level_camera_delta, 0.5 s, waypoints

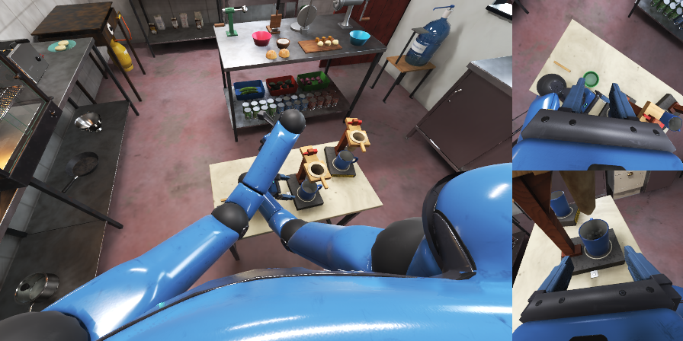R 154 810 429, 86 50 12, 15 0 -99, 94. L 45 588 488, -25 90 35, 81 0 58, 46. Base. Camera 943, 0 84 54, 100 0 0

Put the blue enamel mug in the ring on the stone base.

done
